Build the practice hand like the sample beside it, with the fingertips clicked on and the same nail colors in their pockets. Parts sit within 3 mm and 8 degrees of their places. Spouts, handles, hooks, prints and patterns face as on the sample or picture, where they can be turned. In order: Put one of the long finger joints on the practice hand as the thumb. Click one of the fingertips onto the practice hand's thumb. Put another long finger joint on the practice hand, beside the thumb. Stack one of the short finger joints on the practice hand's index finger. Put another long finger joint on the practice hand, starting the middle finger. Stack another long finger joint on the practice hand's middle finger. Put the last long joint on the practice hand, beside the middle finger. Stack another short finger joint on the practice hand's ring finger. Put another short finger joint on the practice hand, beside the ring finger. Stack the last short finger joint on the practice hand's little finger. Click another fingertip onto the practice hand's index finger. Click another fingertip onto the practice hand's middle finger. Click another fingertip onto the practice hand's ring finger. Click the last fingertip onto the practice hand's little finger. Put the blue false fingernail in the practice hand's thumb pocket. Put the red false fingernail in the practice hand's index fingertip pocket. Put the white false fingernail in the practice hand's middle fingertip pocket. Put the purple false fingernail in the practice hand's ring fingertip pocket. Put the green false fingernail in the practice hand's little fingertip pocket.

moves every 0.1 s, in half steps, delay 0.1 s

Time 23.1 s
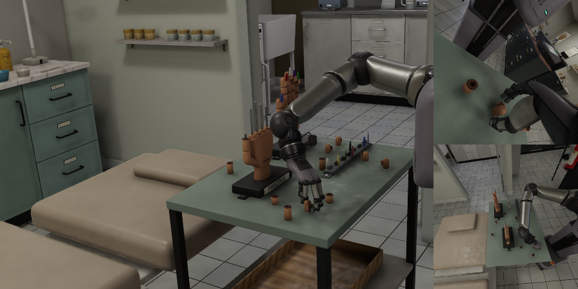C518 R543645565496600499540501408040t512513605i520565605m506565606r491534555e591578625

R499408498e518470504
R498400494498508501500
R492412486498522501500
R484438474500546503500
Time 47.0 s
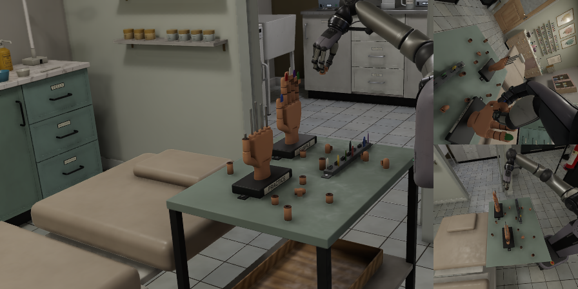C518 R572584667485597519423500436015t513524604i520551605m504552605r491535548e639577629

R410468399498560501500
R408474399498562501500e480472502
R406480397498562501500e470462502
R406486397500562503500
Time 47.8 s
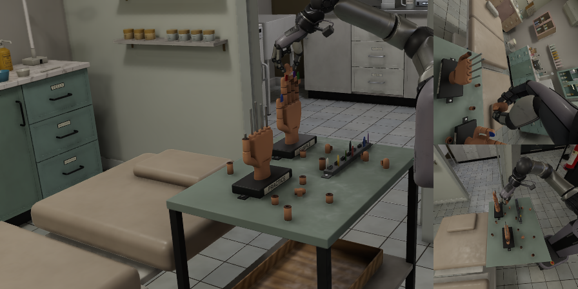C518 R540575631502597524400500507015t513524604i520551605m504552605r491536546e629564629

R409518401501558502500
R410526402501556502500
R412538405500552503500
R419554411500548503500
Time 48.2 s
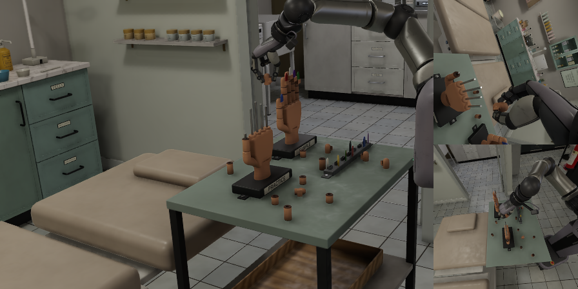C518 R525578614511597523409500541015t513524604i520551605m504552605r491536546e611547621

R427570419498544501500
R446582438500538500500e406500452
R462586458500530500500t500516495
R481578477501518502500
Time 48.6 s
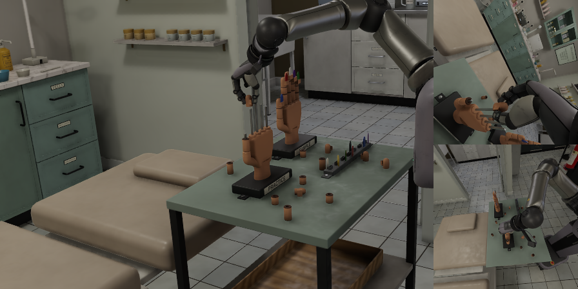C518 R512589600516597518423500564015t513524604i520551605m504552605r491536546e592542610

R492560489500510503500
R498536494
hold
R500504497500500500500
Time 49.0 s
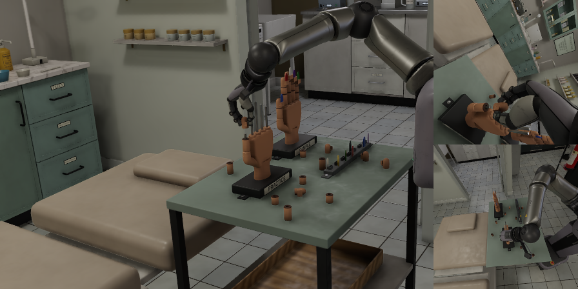C518 R509600597517597517429500571015t512524604i520551605m504552605r491536546e585544608

hold
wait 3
R502500499501500502500t502523492i498488496m500488495
R500504497502498503500t502525490m500488494
R500510497504498505500t502526490i498487495m500487494
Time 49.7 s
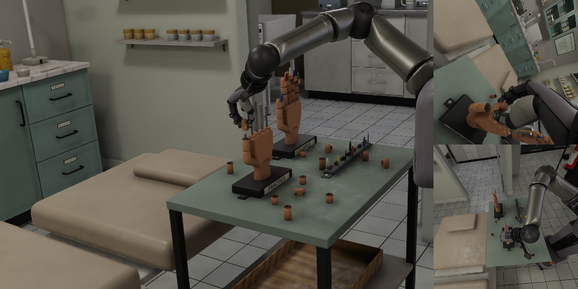C518 R509601597517597517429500571014t512524604i520551605m504552605r491536546e585544608

R500512497505498506500
R500512497t503525490i497486495
R500512497
R500514497i497487495
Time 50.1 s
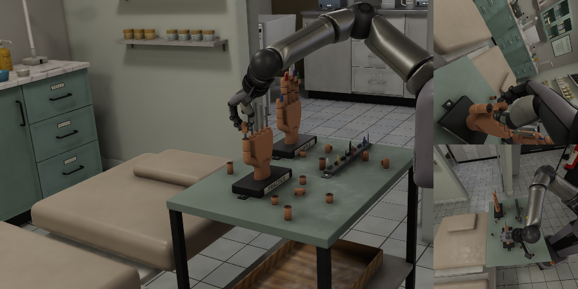C518 R509603597513597519428496570013t512525604i521550605m505552605r491536546e585545608

R500514497
R500514497
R500518497
R502520499
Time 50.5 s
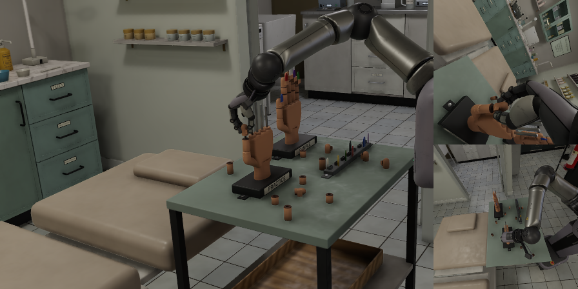C518 R509605597513597520428495570013t512525604i521549605m505552605r491536546e585545608

R499500498500500500500
Rt505526489
hold
R499494498500500500500
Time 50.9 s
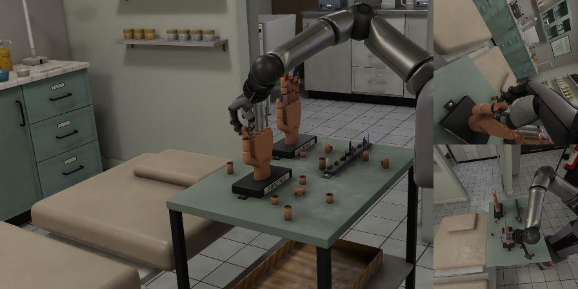C518 R509606597513597520428495570013t511525604i521549605m505551605r491536546e585545608

hold
hold
R503496500491496504500
R506496501483494510500
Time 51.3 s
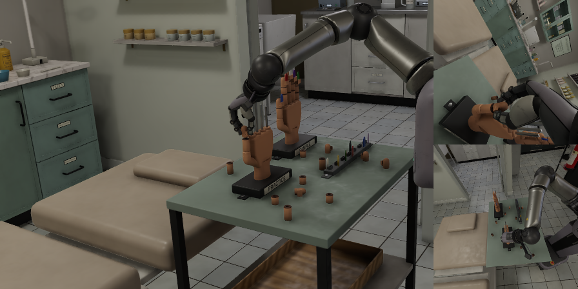C518 R509606597513597519428496570013t512525604i521549605m505551605r491536546e585545608

R506498501
R503504500490498507500
R502510499t505526489i496486494
R500516497
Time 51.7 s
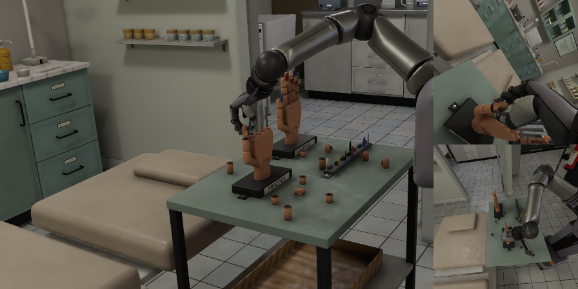C518 R509605597508599512427498568013t512525604i521550605m505551605r491536546e589546612

R502520499
R502522499
hold
hold
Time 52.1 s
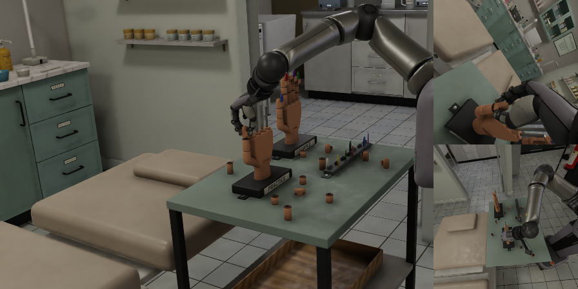C518 R509606597506599511427497568013t513525604i520550605m505551605r491536546e589546612

R502522499500494497500
R502526499500490497500
R502526499t502525490i497487495
hold
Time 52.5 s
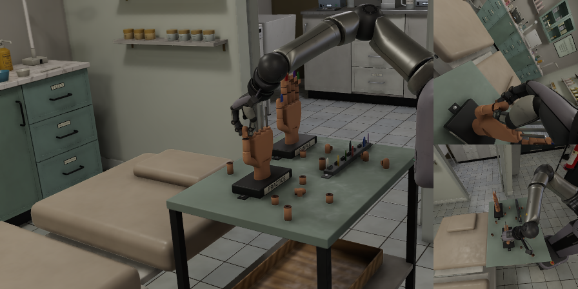C518 R509606597506599512425496566013t513525604i520550605m504551604r491536546e589547612

hold
R500524500495500489500
R498526501491500484500
R498528501
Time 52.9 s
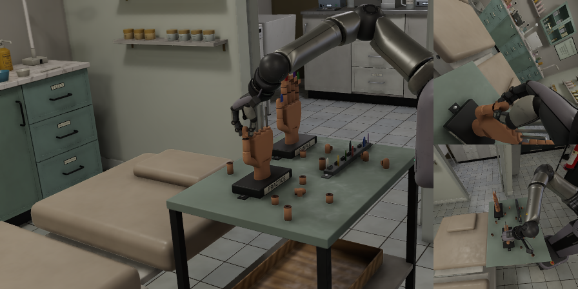C518 R509607597506599512424497565013t513525604i519551605m504551605r491536546e589547613

R500532500
hold
hold
R503524500498500497500
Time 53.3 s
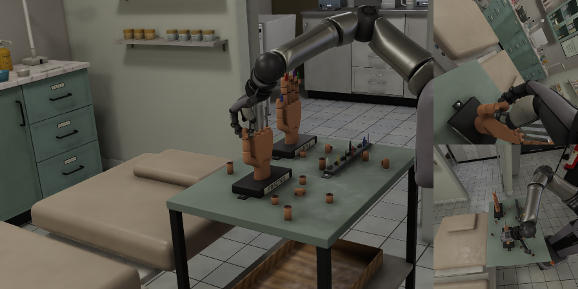C518 R509608597510599509424502565013t512525604i519551605m504551605r491536546e588547612

hold
hold
R502514499
R502506499e498506504
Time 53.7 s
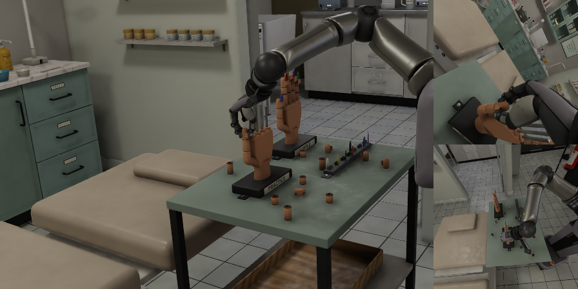C518 R509608597510599509424502565013t512525604i519551605m504551605r491536546e589547613

R502500499
R500496497
R500494497
R500492497
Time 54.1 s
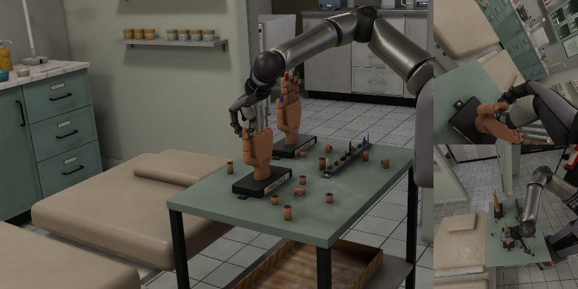C518 R509607597511599508424503565013t512525604i519551605m504552605r491536546e589548613

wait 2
Rt502519493i499489496m500490495
R500496497t501507498i500496499m500497499
Rt500499500i500501500m500501500
R500494497t500498500i499503500m500502500
R500492497t500497500i499504500m500503500
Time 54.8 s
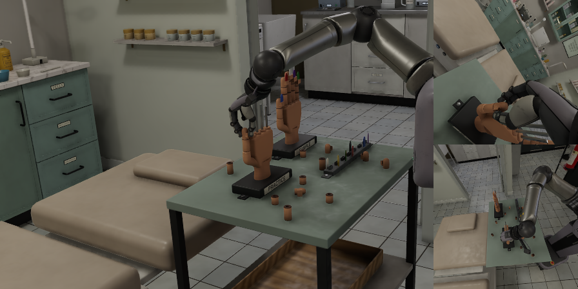C518 R509607598512599508424504565016t513524604i520551606m505552606r491536546e589548613

R500488497t500497500i499504500m500504500
R500476497t500491500i500510500m500510500r500499504
R502456499500496500500t500494500i500508500m500508500r500498506
R499426506502482499500r500498507
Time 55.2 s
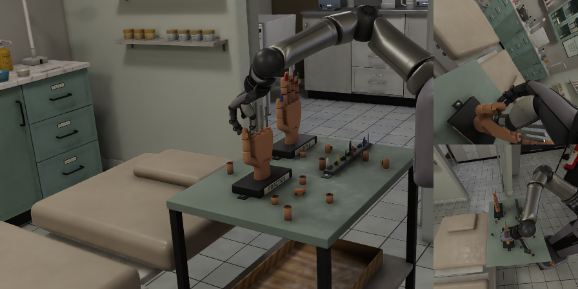C518 R509606597512599508424504565023t513521604i519556606m505556606r491536547e589547612

R496404518503466498500m501502499e531490509
R487406547504448499500r500500503
R481428576504436499500r500500502
R474472600506424501500
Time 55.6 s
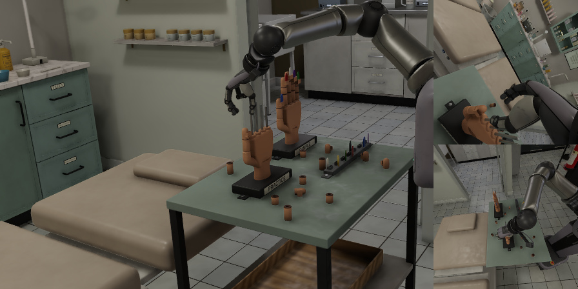C518 R508591601511599511414504551035t512515604i519563606m505563605r492534554e593545614

R471514610508416501500
R471550610508412504500
R473572603508410504500e504580539
R478590590508412504500e493586532
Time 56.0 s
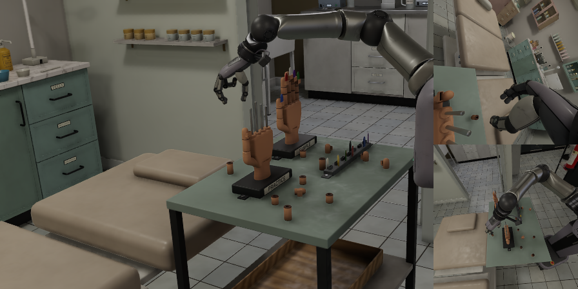C518 R503590619504598518400502507035t512515604i519563606m506564605r492534555e598553621

R482602577508414504500e481586521
R486614562506422505500e477582512
R489620547505434506500e470580507
R494626526504452505500
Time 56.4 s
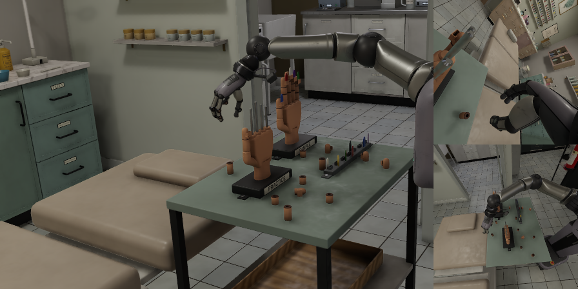C518 R499607634492598520409501458035t512515604i519563606m506564605r492534555e595568625

R498628511502472503500
R500620500
R502604499503496500500
R500582497
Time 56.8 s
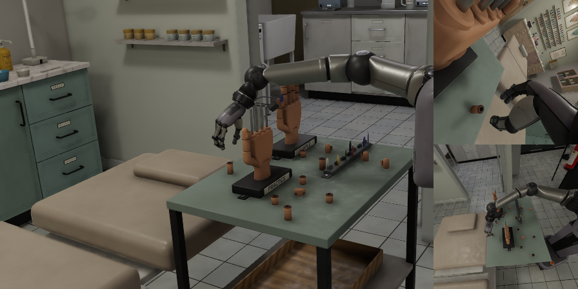C518 R498629637485597518421500439035t512515604i519563606m506564605r492534555e592579625

R500558497
R500534497
hold
hold
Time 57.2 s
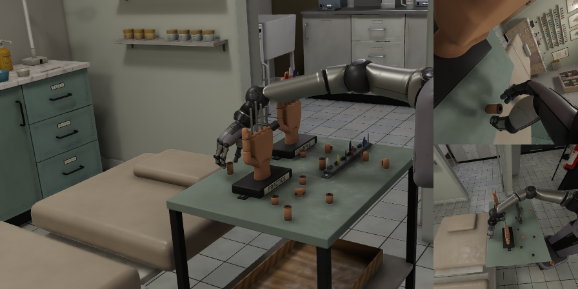C518 R498641637485597519421500439035t512515604i519563606m506564605r492534555e590584625

hold
hold
R502500499t500508500i501491499m500492500
Rt500512500i501487499m500489500
R502502499t500511500i500488500m500489500
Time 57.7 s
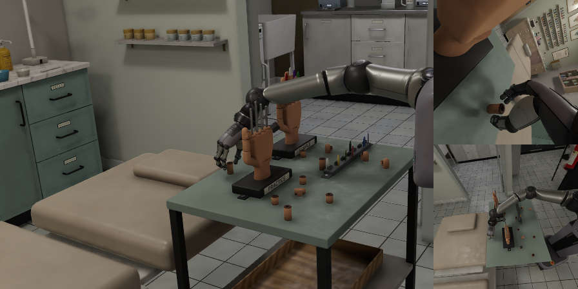C518 R498642637485597519421500439029t513518604i520559605m506560605r492534555e590584625

Rt500510500i500496500m500493500
Rt500503500i500496500m500495500
R500498497t500500499i500499500m499500500
Rt501504498i499496499m500498499r500500499
